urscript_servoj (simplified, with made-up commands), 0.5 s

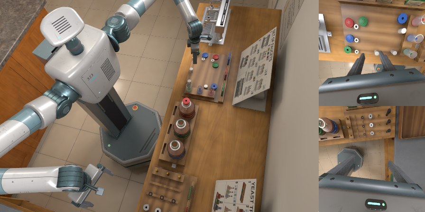R joints -10 122 12 124 118 -73 36, 427 -429 383, 0 0 -100, 0 -100 0, 128. L joints 90 91 -111 126 -102 73 -115, 373 496 129, 0 -1 -100, 47 -88 1, 56. Torso joints 745. Base. Camera 819 -334 1345, -34 31 -89, 84 52 -14
right: servoj([-0.1757, 2.1367, 0.2078, 2.1561, 2.0511, -1.2736, 0.6219])
right: rq_move(0)
left: servoj([1.5761, 1.5831, -1.9292, 2.2029, -1.7768, 1.2800, -2.0079])
left: rq_move(144)
set_torso([0.745])
set_base([0.000, 0.000, 0.0000])

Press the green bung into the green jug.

right: servoj([-0.1758, 2.1395, 0.2104, 2.1523, 2.0553, -1.2768, 0.6194])
left: servoj([1.5941, 1.7374, -2.0522, 2.0013, -1.7780, 1.1555, -2.2792])
set_torso([0.743])
set_base([0.000, 0.000, 0.0002])
